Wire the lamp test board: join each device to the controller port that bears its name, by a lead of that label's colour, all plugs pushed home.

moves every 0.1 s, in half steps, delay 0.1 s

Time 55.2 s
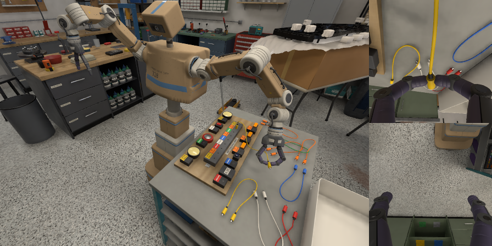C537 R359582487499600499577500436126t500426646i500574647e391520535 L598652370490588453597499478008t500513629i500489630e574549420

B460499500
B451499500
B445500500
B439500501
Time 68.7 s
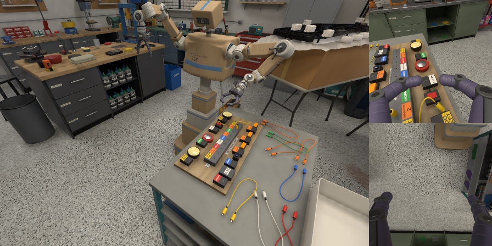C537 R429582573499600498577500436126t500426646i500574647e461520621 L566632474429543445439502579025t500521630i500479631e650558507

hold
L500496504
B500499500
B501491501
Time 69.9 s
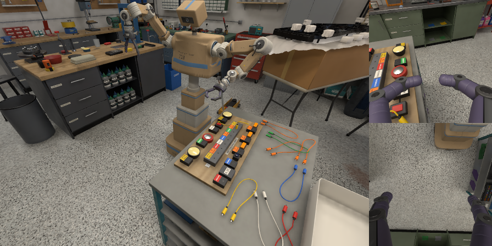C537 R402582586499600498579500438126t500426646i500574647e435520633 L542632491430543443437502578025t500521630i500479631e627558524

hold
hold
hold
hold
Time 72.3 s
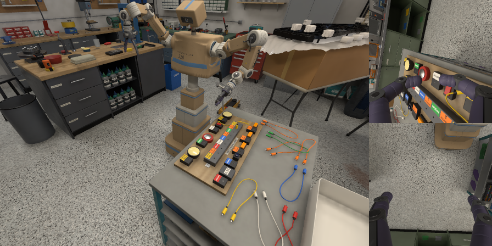C537 R402582586499600498579500438126t500426646i500574647e432520634 L556641485437560451533578553025t500521630i500479631e610545522

L535506488439580430500e438470486
L533504487438586428500e432474487
L531504487438592428500e430478487
L529500489441596430500e427482489
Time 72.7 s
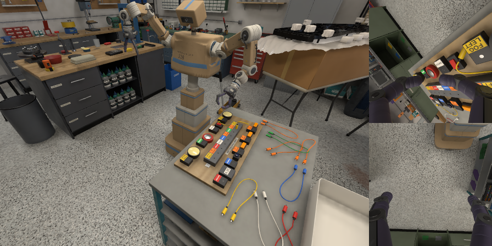C537 R402582586498600498579500438126t500426646i500574647e432520635 L563643483442570458579561494025t500521630i500479631e601540520

L523498490445602433500e425486490
L519496490447606433500e421490492
L515494490449610437500e419496494
L511494491453614438500
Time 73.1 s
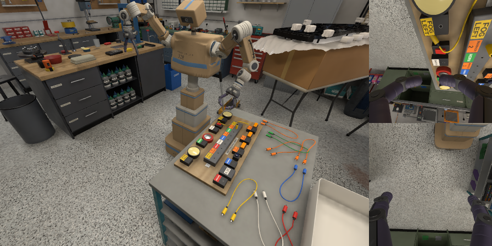C537 R402582586498600498579500438126t500426646i500574647e432520635 L568643480451581468563507423025t500521630i500479631e586537518

L507494491458616444500
L503492494465614449500
L500492496471612453500
L496492496473612454500
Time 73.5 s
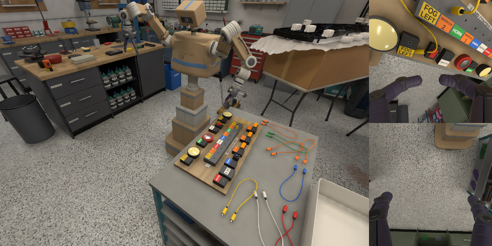C537 R402582586498600498579500438126t500426646i500574647e432520635 L569643479464591480481472406025t500521630i500479631e570538518

L492494499480608460500e435514509
L490494499484604463500e443514510
L488494499489598467500
L488494501491590473500
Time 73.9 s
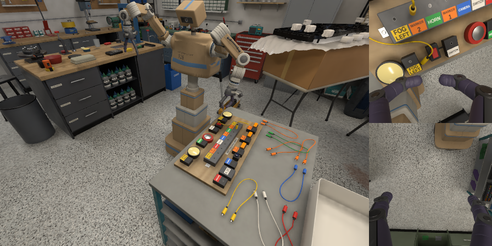C537 R402582586498600498579500438126t500426646i500574647e432520635 L568642478480597489415477452025t500521630i500479631e556540519

L486496503496580476500
L488496503498572478500e461518510
L488496503498564482500e467514509
L490496505501552486500e475512509
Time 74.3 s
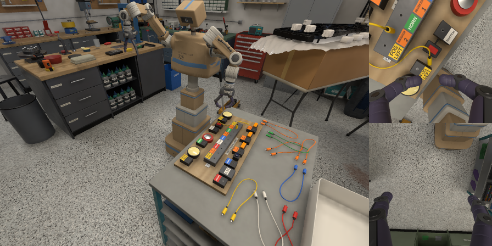C537 R402582586499600498579500438126t500426646i500574647e432520635 L566642478492600494400492506025t500521630i500479631e546544521

L490496505501544490500
L494498505501532492500
L496496502499520494500
hold
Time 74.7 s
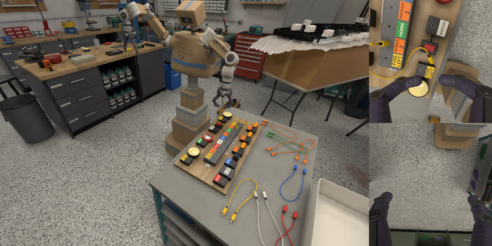C537 R402582586499600498579500438126t500426646i500574647e432520635 L564642478498600496406499534025t500521630i500479631e541546523

L500498502500502500500
hold
hold
hold
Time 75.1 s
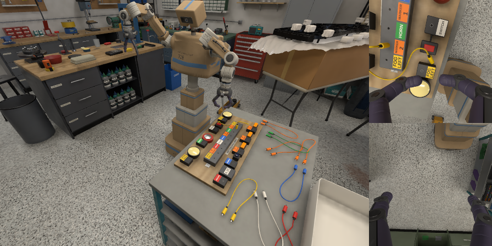C537 R402582586499600498579500438126t500426646i500574647e432520635 L564642478499600496407500536025t500521630i500479631e540547523

L500530504502500500500
L500564504504498498500
L502588502508498497500
L500594500508498497500
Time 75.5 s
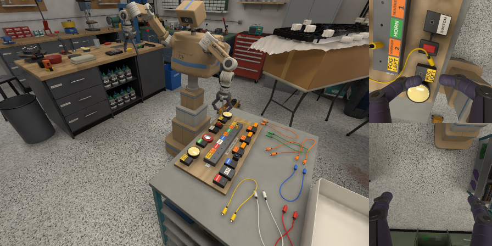C537 R402582586499600498579500438126t500426646i500574647e432520635 L564651478500600499406500535025t500521630i500479631e540552521

L502590502506498497500e513564473
L500574504
L500558504
L500542504
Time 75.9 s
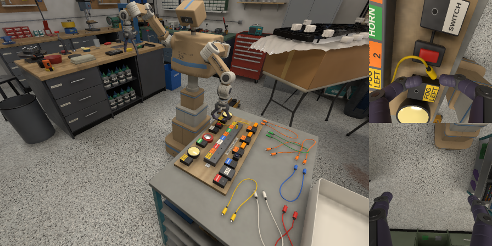C537 R402582586498600498579500439126t500426646i500574647e432520635 L564669478501600503406500534025t500521630i500479631e542564516

L500522502
hold
hold
hold
